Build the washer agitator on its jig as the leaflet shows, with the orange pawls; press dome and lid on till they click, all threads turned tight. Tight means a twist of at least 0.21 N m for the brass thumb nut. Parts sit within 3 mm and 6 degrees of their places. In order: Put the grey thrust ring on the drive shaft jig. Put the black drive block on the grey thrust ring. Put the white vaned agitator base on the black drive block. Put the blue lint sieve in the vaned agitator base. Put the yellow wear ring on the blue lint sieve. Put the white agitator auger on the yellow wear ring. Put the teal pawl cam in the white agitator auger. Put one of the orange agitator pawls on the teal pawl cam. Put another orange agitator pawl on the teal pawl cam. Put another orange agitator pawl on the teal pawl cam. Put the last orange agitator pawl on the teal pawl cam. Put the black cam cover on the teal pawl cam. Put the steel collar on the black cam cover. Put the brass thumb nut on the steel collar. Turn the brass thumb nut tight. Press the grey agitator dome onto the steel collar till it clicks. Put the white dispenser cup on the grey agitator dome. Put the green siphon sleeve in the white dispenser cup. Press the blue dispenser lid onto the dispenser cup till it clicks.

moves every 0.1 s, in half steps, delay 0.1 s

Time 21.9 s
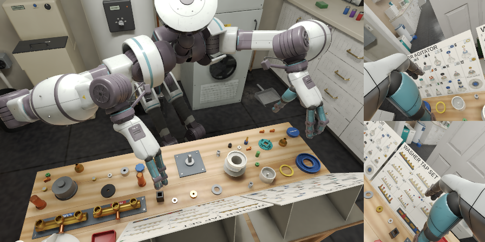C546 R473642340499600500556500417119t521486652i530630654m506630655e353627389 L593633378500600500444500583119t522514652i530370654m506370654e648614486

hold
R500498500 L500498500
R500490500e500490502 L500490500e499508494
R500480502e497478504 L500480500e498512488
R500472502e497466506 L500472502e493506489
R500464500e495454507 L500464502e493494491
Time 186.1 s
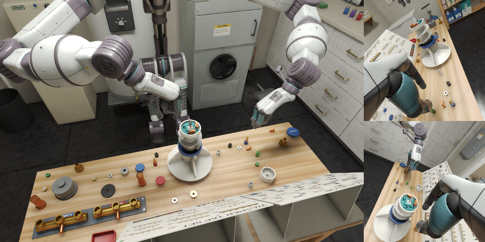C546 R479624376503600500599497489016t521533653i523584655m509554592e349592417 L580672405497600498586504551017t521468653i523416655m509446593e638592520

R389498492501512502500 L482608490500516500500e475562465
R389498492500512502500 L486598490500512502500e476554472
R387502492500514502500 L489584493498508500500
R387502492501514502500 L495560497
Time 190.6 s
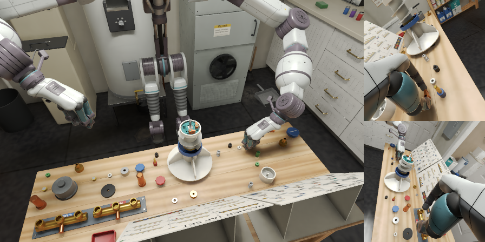C546 R415627371500600501595500468016t521533653i523584655m509554592e312569457 L577700403496600498589504546008t521462653i524423655m509446580e630608513

L469438491500488500500i502514496m500499499e514470501
L452424486500482500500
L440416484500478500500
L434416484500474502500
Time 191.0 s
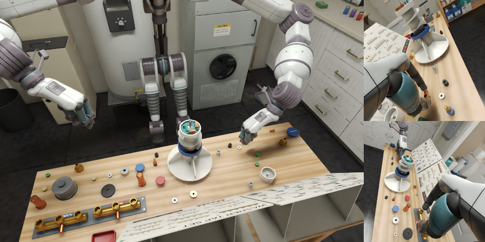C546 R415627371500600501595500468016t521533653i523584655m509554592e312569457 L568684400497600498582504556008t521462653i524423655m509445579e634601514

L432414482500470502500
L432414482500466500500
L430416481500464500500
L427418480500462502500
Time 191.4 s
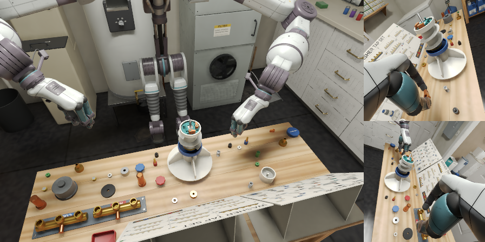C546 R415627371500600501595500468016t521533653i523584655m509554592e312569457 L555668397498600497569504572008t521462653i524423655m509445578e634599512

L426420482500462502500
L428420481500462500500
L427422480500462500500
L423422479500462500500
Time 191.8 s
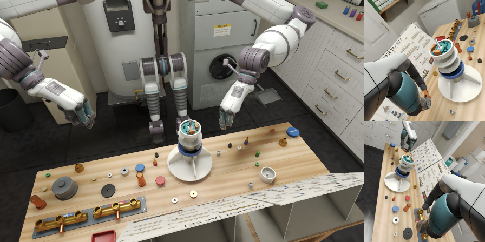C546 R415627371500600501595500468016t521533653i523584655m509554592e312569457 L537649392498600496543504590008t521462653i524423655m509445578e630604500

L421424479500464500500e454528407
L421426479500464498500e445522394
L419428479500466498500
L413432477500468498500
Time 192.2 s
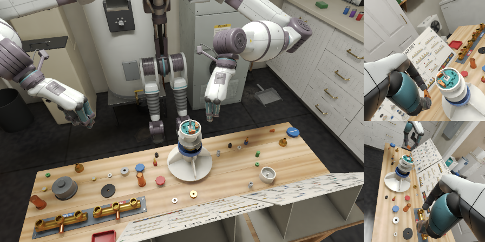C546 R415627371500600500595500468016t521533653i523584655m509554592e312569457 L521632388498600495517505598008t521462653i524423655m509445578e618609480

L409444476500470498500
L407460476500474498500
L427500480500482498500
L451540488502488499500e451522464
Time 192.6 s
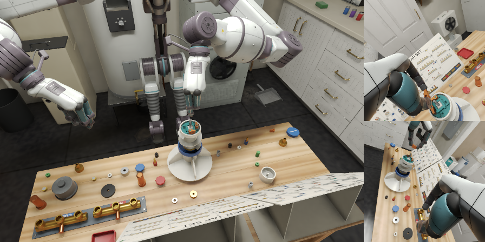C546 R415627371500600501595500468016t521533653i523584655m509554592e312569457 L504624383499600495500505600008t521462653i524423655m509445578e604612461

L478560497502492499500e478524497
L496554499
L502546500
L500540502
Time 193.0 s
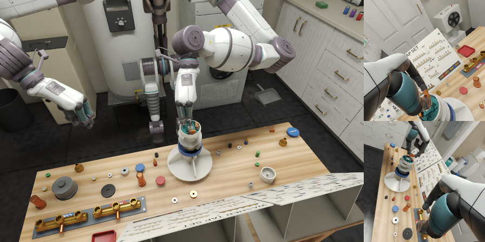C546 R415627371500600500595500468016t521533653i523584655m509554592e312569457 L500636382500600496495504600008t521462653i524423655m509445578e597618459

L498522500
hold
hold
hold
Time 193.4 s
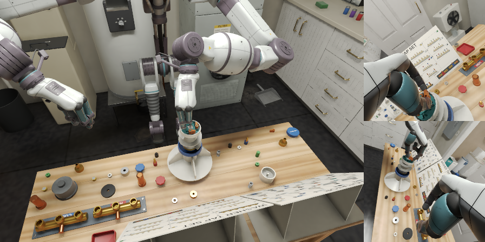C546 R414627371500600501595500468016t521533653i523584655m509554592e312569457 L500639382500600496495504600008t521462653i524423655m509445578e597619460

hold
hold
L501502502498498500500
L503504503496496501500
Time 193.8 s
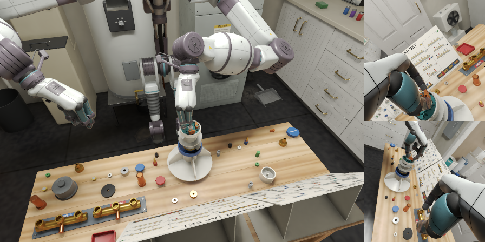C546 R415627371500600501595500468016t521533653i523584655m509554592e312569457 L500639382500600495494505600008t521462653i524423655m509445578e598620461

L505508503496496501500
L505508503496496501500
L503510503
L502510500
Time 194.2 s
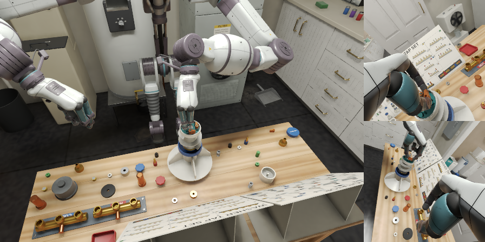C546 R415627371500600501595500468016t521533653i523584655m509554592e312569457 L501640383500600493492507599008t521462653i524423655m509445578e598621463

L500510500
L498510500t503487497
L498512500
L500510500
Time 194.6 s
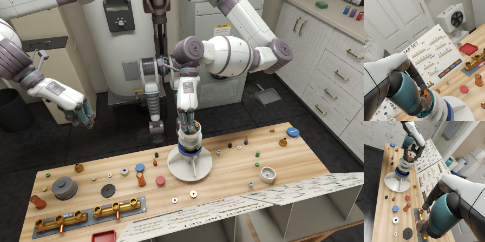C546 R415627371500600501595500468016t521533653i523584655m509554592e312569457 L501642383500600493492507599008t522462653i524423655m509445578e598622464

L500508500
hold
hold
hold
Lt501493498i501507498
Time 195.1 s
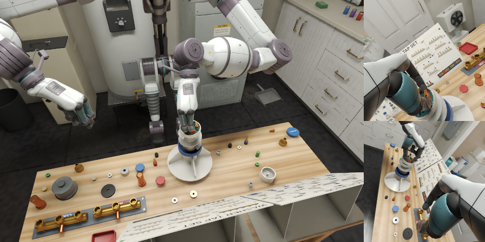C546 R415627371500600501595500468016t521533653i523584655m509554592e312569457 L501644383500600493492507599008t522463653i524423655m509445578e598622464

Lt501500500i500501500
Lt500501500i500499500
hold
Lt500501500i500499500
Li500499500
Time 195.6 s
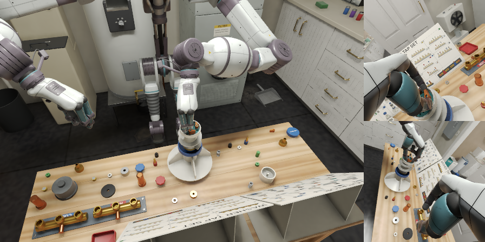C546 R415627371500600501595500468016t521533653i523584655m509554592e312569457 L501644383500600493492507599011t523464653i523422655m509445578e598622464

Lt500503500i500496500
Lt500504500
Li499496500
Lt500501500i499499500
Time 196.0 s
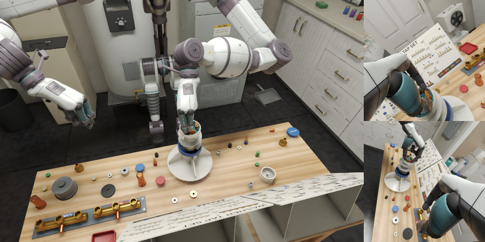C546 R415627371500600501595500468016t521533653i523584655m509554592e312569457 L501644383500600493492507599016t522467653i523418655m509445578e598622464

L501490502i500501500
L501472504e505486489
L501454504t500499500i500500499m500501503e502478482
L499442504i500499500m500500507e499476477
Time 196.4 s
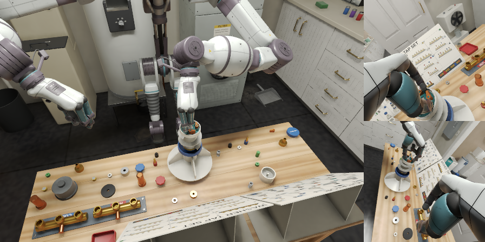C546 R415627371500600501595500468016t521533653i523584655m509554592e312569457 L501640384500600492492507599016t522468653i523419655m509445579e599620462

L505434505500502500500t499500500i499498500m500499509e503472478
L512430511500504500500m500500508e512468484
L536442521500510500500i500499500m499499504e539466516
L570470533500518500500m499500503e575466563
